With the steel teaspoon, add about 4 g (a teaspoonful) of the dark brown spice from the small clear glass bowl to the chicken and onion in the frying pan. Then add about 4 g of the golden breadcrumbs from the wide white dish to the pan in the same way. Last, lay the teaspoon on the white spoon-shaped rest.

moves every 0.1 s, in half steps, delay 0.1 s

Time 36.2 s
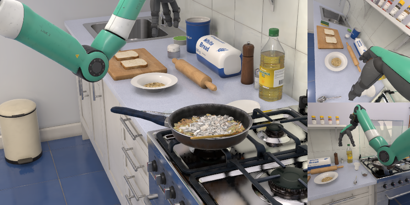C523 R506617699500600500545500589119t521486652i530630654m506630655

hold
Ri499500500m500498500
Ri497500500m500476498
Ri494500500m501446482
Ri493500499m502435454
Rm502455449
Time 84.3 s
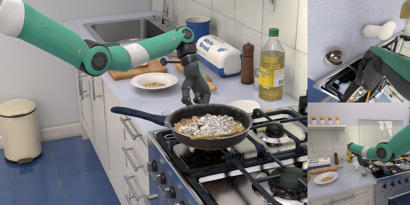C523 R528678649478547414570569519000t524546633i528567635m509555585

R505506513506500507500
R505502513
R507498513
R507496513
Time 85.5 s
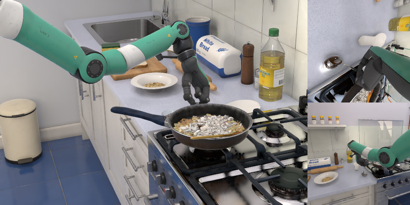C523 R531676656495562422572557540000t524546633i528567636m509555585

R496490503518484490500
R498492500519484492500
R502496500522484498500
R504502497527484503500
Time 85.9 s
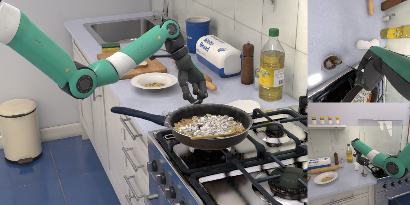C523 R531675657508574433568545558000t524546633i528567636m509555585

R509506494530486508500
R511512492531488514500
R513514491529490521500
R513518491527492523500
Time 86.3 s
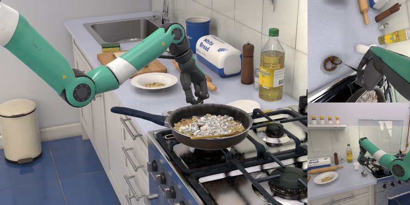C523 R532677656508586450559536572000t524546633i528567636m509555585

R514516489528496527500
R512514487524498528500
R507506493514498518500
R502502498
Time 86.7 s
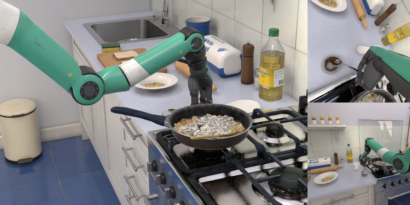C523 R534681655492594467550533580000t524546633i528567636m509555585

hold
hold
hold
hold
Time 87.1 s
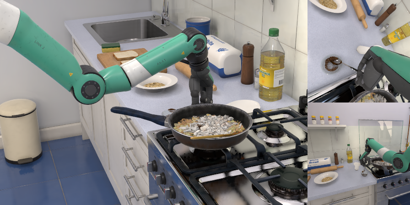C523 R534681655492594467550532581000t524546633i528567636m509555585

R505498497515500505500
R511494496529498512500
R517488494535496511500
R520482500535496509500
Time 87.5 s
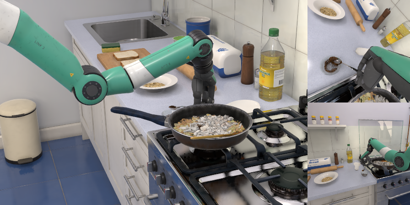C523 R536680655487597481547523585000t524546633i528567636m509555585

R531472502524498509500
R544462503514500509500
R539464502507502507500
R529474500503502505500
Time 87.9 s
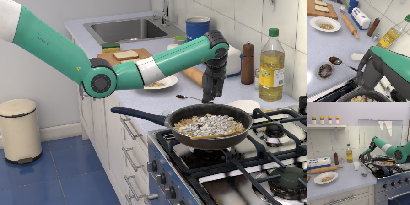C523 R543673656480598496545512588000t524546633i528567636m509555585

R515488501
R504496501
hold
R500500500
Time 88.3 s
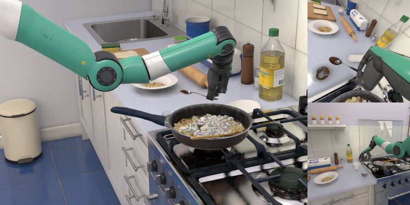C523 R546671656479598497545512588000t524546633i528567636m509555585

hold
hold
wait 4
R500488488504504497500
R500474471505510495500
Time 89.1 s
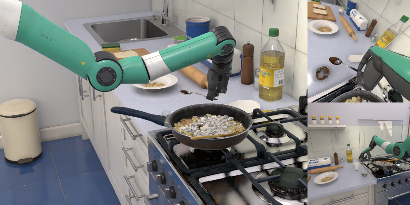C523 R546671656479598497545512588000t524546633i528567636m509555585

R503462444506518491500
R506454421506524489500
R509458406502524487500
R512468401495522487500
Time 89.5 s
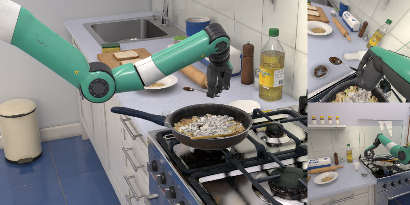C523 R547663645486599504557505582000t524546633i528567636m509555585

R514476399491518487500
R514478397489518488500
R512478400487518486500
R511476406485516485500
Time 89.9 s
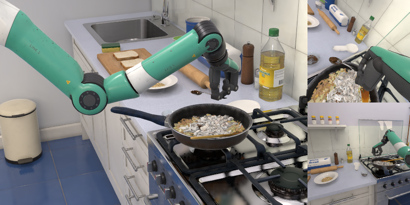C523 R550657622497600501569502572000t524546633i528567636m509555585

R510472420479512480500
R506472440475508477500
R502470459472504475500
R500470471470502475500
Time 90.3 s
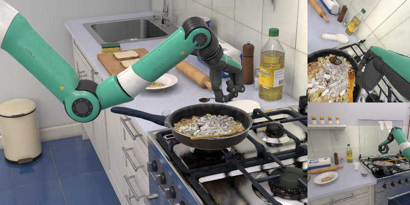C523 R553651604512598486576500565000t524546633i528567636m509555585

R498472478470502475500
R495476485472500473500
R494478489472500473500
R490478492472500475500
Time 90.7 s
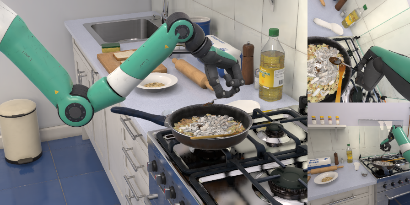C523 R553645597530589466577498564000t524546633i528567636m509555585

R488480500472500475500
R485482507472500475500
R480484514472500475500
R479486517472500475500
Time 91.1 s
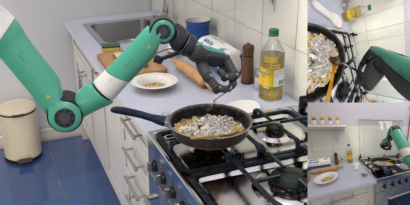C523 R551639596546572449576497564000t524546633i528567636m509555585

R477490519472500475500
R478492521472500475500
R476494521472500473500
R478496521472500475500
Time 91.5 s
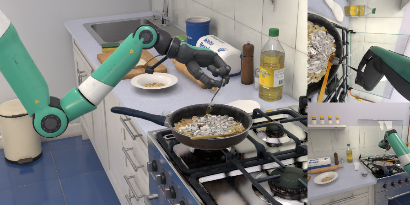C523 R547636600558550436576496565000t524546633i528567636m509555585

R481500516478500480500
R486500511485500485500
R493500506492500491500
R498502502
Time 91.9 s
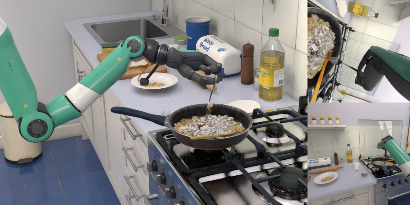C523 R542634603564528429575495566000t524546633i528567636m509555585

hold
hold
hold
hold
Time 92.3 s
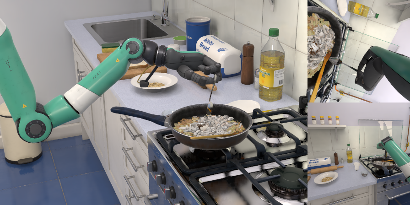C523 R542634603565527429575495566000t524546633i528567636m509555585

hold
R497496515500500502500
R492494532503500504500
R489490555507502507500
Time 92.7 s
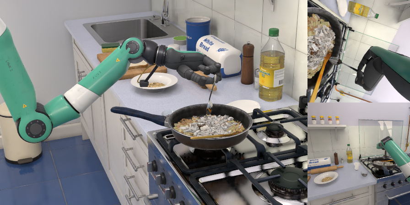C523 R542634606564528429575495566000t524546633i528567636m509555585

R485486575510502508500
R483484587512502510500
R482486590512502510500
R482492590512502510500
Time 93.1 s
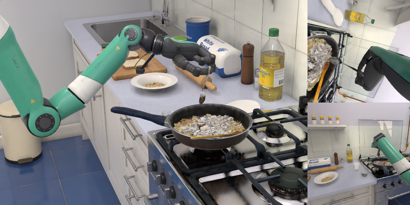C523 R539632620562536430576495565000t524546633i528567636m509555585

R482498590510502510500
R482506591510502510500
R480514592510504508500
R480520592508504509500
